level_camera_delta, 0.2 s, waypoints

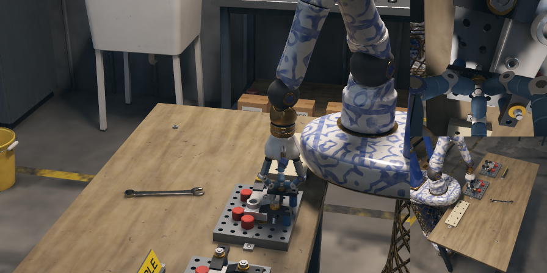R 171 868 1483, 1 100 0, -83 1 56, 11, tips 0 -14 132, 11 7 132, -12 7 132. Base. Camera 944, -1 44 90, 100 2 0

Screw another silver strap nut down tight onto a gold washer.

R500500500502601501498t500520483i475485472m527485471 B500500500
